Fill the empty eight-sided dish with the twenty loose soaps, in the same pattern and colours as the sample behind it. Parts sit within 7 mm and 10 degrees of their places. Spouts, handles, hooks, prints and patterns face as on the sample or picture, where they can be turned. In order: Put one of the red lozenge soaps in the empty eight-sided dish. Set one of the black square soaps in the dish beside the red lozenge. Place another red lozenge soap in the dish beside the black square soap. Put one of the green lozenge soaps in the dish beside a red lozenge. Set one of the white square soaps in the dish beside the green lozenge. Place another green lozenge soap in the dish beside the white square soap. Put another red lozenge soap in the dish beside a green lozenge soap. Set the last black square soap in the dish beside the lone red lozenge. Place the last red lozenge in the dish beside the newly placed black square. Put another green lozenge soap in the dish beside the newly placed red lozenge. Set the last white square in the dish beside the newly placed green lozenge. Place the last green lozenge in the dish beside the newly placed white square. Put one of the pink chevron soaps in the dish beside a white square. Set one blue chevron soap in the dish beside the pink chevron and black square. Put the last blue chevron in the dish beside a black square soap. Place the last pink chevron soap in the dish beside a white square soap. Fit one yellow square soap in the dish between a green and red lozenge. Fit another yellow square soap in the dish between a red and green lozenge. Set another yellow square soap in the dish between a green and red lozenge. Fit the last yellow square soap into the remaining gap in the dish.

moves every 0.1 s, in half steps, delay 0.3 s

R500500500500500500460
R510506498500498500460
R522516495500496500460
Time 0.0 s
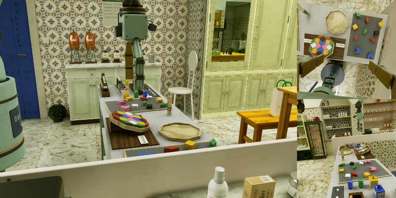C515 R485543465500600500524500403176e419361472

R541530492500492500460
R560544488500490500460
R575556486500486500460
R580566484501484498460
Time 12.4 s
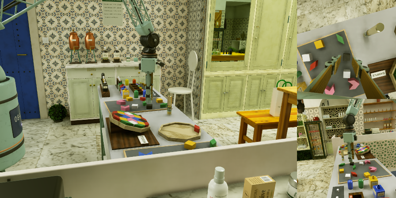C515 R501592596500600500484500401049e446410558

R500500500500494500500
R502502501500488500500
R503516499500486500500
R501532498500486500500
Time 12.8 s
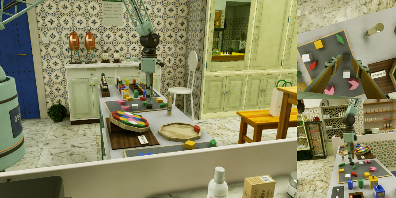C515 R501592596500600500486500401049e446410558

R501536498
R500528500
R500514500
R500508500
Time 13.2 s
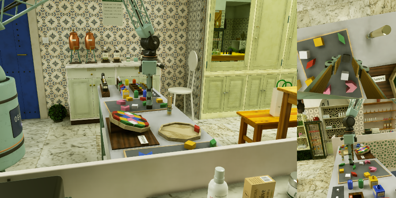C515 R502597596500600500495500400049e448414559

hold
R500500500
R500500500500500500460
R500500500500500500460
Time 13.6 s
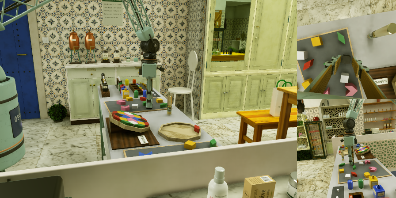C515 R502599596500600500494500400049e449415560

R500500500500500500460
hold
R500500500500500500461
hold
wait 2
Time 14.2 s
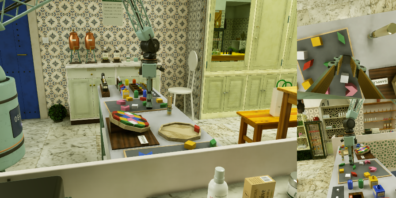C515 R502599596500600500494500400034e449415560

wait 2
R500484500
R500462500
R500434500
R500416500
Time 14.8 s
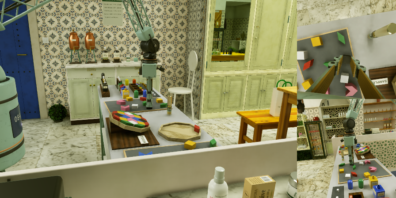C515 R502598596500600500494500400033e449414559

R503404493
R510400483
R524412461499502502500
R538428440499506502500
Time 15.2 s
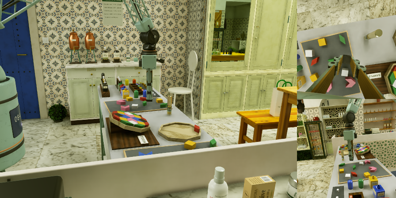C515 R502582595501600500494500400033e442403555

R547452425499506502500
R551468416499506502500
R556486411497506501500
R557494409498508499500
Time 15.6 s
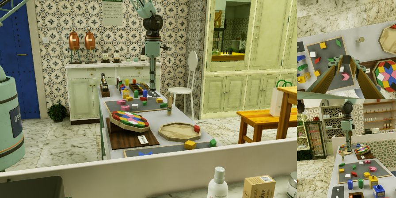C515 R509566584500600501492501400033e441393544

R555500408498508499500
R555500408498506499500
R556500411498506499500
R556500411496506498500
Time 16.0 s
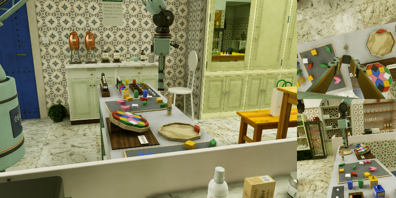C515 R520564565499600501486501401033e447393531

R555502408497506497500
R555504408497508497500
R554508410498508499500
R553514412498506499500
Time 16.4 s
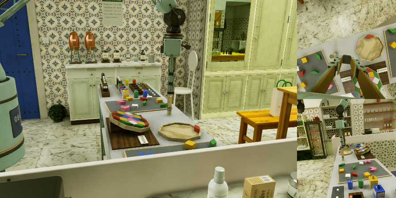C515 R532564546499600501482501402033e454395520

R553524412499506497500
R551538418497506497500
R541558433497506497500
R530578452
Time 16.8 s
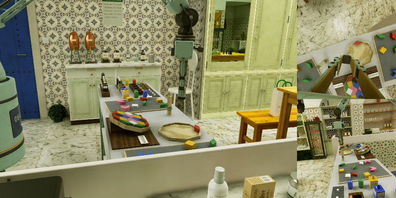C515 R543567527499600501477501403033e461401508

R516584474
R505578494
R499558502
R499540502
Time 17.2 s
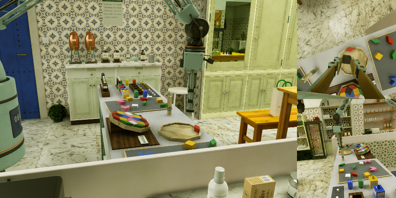C515 R550581516499600501475500403033e470412503

R497522501
R499512502
R499504502
hold
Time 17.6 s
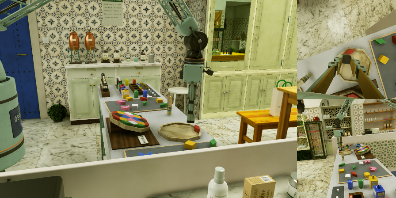C515 R550591516500600500475500403033e473417504

hold
hold
R500510500
R498520499
R498526499
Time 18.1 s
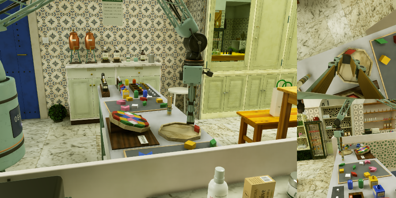C515 R550591516500600500475500403033e473418504

R498524499
R500522500
R502520501
R502512501
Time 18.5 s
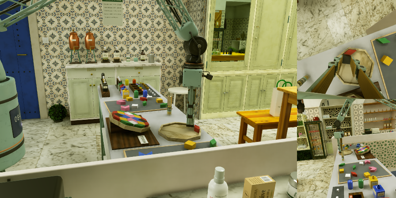C515 R550596516500600500475500403033e475421504

R500506500
R500504500
R500504500500500500510
R500502500500500500505
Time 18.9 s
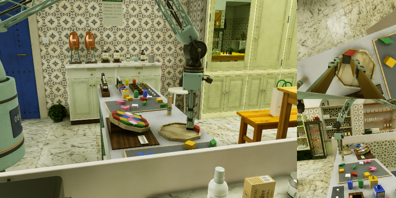C515 R550599516500600500475500403033e476423504

hold
hold
hold
hold
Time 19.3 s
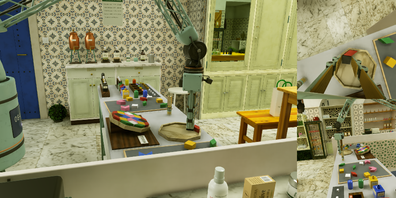C515 R550599516500600500475500403039e476423504

R500484500
R502464496
R504444476500498500500
R508442453500494500500
R511458428501490503500
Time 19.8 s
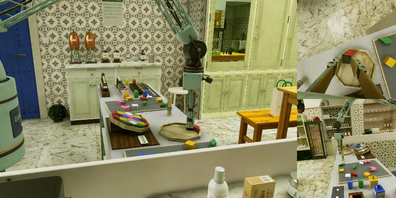C515 R550596516501600500475500403039e475421504

R513478414501486503500
R515496404499486502500
R517500404500486500500
R516500406500486500500
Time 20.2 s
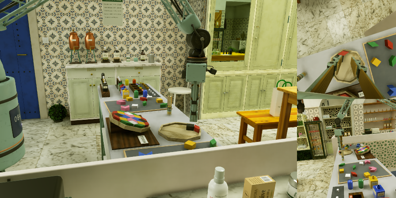C515 R552587502500600500481500402039e473415494

R514500405498486499500
R514500405498488499500
R516500406498488499500
R517500404498486499500
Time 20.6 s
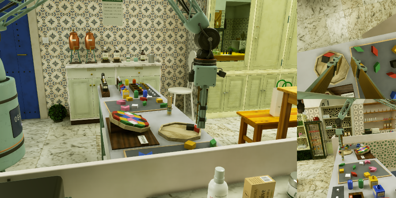C515 R556587482500600501492501400039e474417481

R516500406498486499500
R513506414498488499500
R512514426496490498500
R508520449496492498500
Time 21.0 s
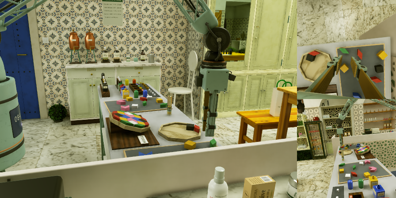C515 R559587462500600501502501400039e475419468

R505520469
R501516487
R500510496
R502506501
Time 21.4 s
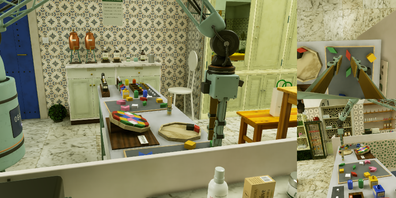C515 R561590450500600501508501400039e477423461

hold
hold
hold
hold
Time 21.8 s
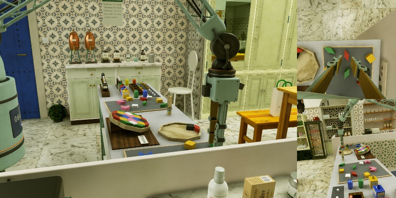C515 R561592450500600500508500400039e477424461

hold
R497516501
R497530501
R500538500
R500528500
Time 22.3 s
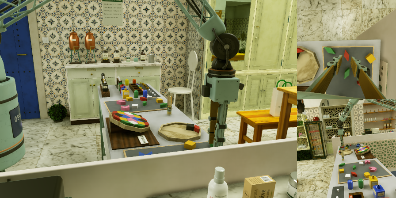C515 R561592450500600500508500400039e478425461

R500516500500500500500
R500508500
hold
R500500500500500500461
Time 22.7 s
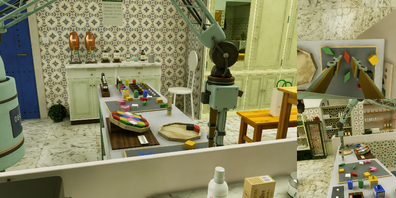C515 R561599450500600500508500400039e480429461

hold
hold
hold
hold
hold
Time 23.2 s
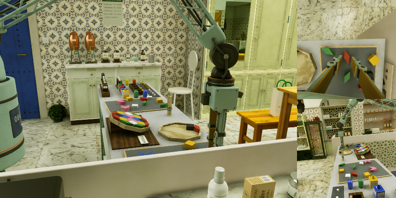C515 R561599450500600500508500400028e480429461

hold
hold
R500484500
R499464502500502500500
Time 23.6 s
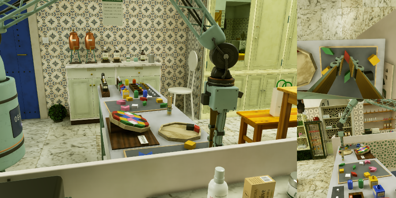C515 R561599450500600500508500400023e480429461

R497442516500508500500
R494438537500514500500
R490454561499524502500
R487480577499532502500
R485498586501534503500
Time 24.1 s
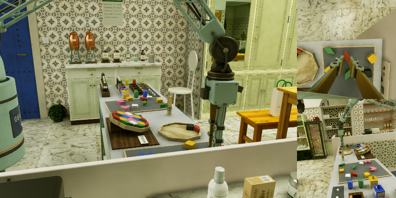C515 R561591452501600500504500400023e476421464

R484500587501534503500
R485498586502536501500
R486500588502536501500
R487498586502536501500
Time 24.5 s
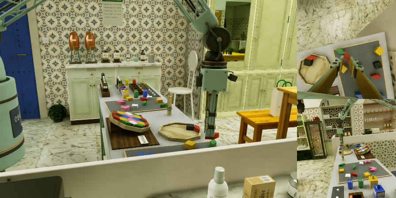C515 R558586468500600499481499402023e475417475

R485500586502534501500
R483502585502534501500
R485500586502536501500
R484500587502536501500
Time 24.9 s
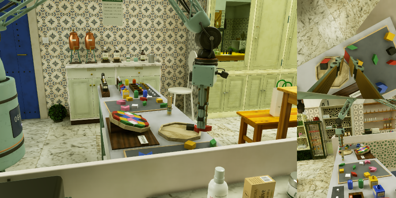C515 R555586487500600499455499411023e474415487

R484500587502534501500
R485500586503534499500
R486502584503534499500
R487506577502532501500
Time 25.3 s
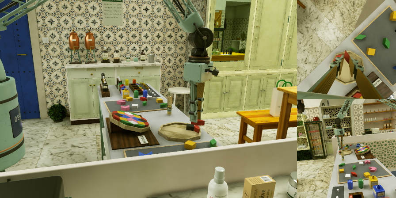C515 R551586505500600499434499425023e472415498

R490512566502526501500
R493518545502518501500
R495522526503510499500
R499518513503506499500
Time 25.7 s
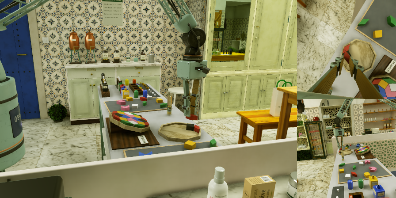C515 R549587522500600499417499444023e471415509

R500510504
R500504500
hold
hold
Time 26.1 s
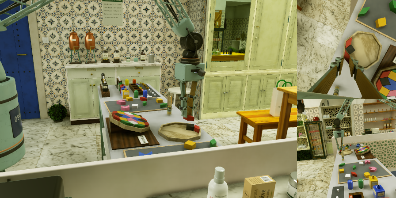C515 R548591528500600500413500450023e472418511

hold
R500510500
R498520499
R497526497
R496522494
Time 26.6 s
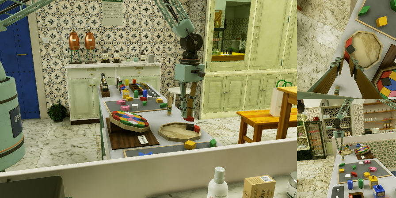C515 R548591528500600500413500450023e472418511

R499520497
R501520503
R503514503
R503508503
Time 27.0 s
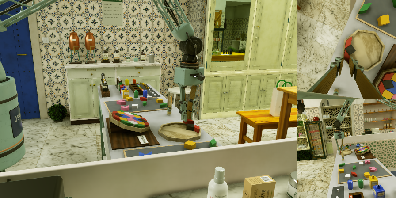C515 R547596527500600500414500450023e474421511

hold
R502504501501500498510
R500502500503500499505
hold
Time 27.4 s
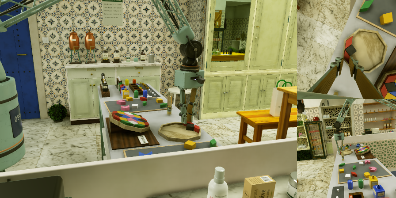C515 R548599527500600499414499450023e475423512

R500502500500500500500
hold
hold
hold
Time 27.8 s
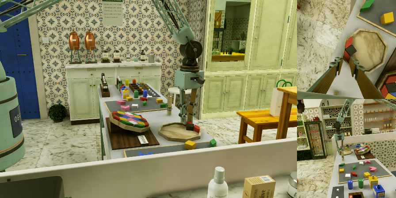C515 R548599527500600500414500450028e475423512

hold
R500482500
R500464496
R497444477500496500500
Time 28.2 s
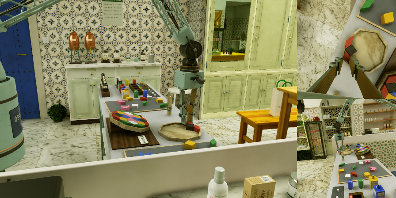C515 R548599527500600500414500450028e475423512

R497442453500492500510
R495456425502488501500
R494476407501486503500
R493494396499486502500
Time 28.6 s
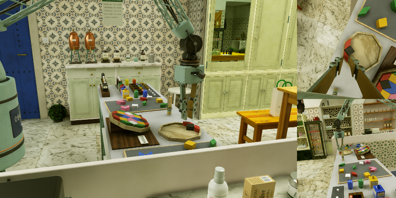C515 R547590522501600500415500447028e471415508

R493498396499484502500
R490500397499484502500
R491502395497484501500
R493500396497484501500
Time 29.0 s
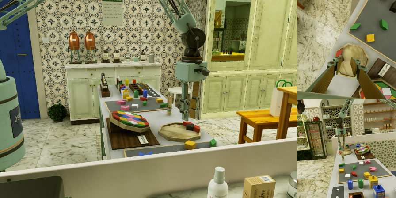C515 R546586502500600501422501438038e470411494

R493500396497484501500
R493502396497484501500
R490500397498484499500
R493500396498486499500
